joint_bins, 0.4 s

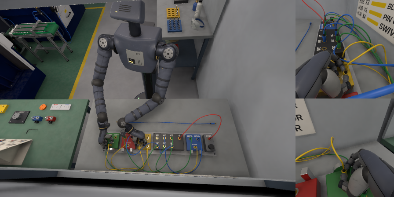R joints 36 18 -47 75 15 -41 78, 672 -46 58, 24 58 -78, 94 -33 4, 1, tips 19 35 107, 19 57 109, 7 45 63, -10 43 56, -22 41 51. L joints 34 -1 -42 65 -32 -106 153, 609 170 54, 61 26 -75, 36 -93 -3, 1, tips 18 -35 108, 19 -57 109, 7 -45 64, -10 -43 56, -22 -42 51. Torso joints 807. Base. Camera 727 343 1053, -44 -22 -87, -31 95 -8

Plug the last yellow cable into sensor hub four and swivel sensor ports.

129 132 126 135 129 124 131 31 127 112 134 125 145 134 127 128 136 128 126 134 128 127 132 127 129 128 136 127 123 125 33 126 145 134 125 110 135 128 128 131 128 129 134 128 129 133 128 128 128 128
